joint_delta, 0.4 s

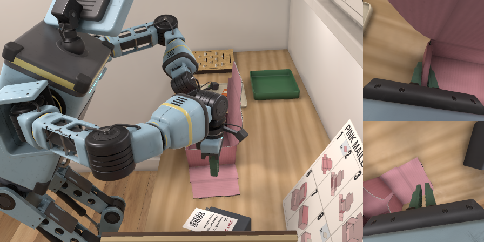R joints 126 43 -95 95 -87 88 -119, 552 -233 87, 1 0 -100, -16 -99 0, 10. L joints 130 29 -115 112 58 -70 95, 554 130 25, 50 7 -87, 6 -100 -4, 10. Torso joints 352. Base. Camera 576 -1161 764, -10 87 -48, 99 7 -8

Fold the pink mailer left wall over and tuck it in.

R473495479440484462317490 L495501493493495498495497 T498 B500500500
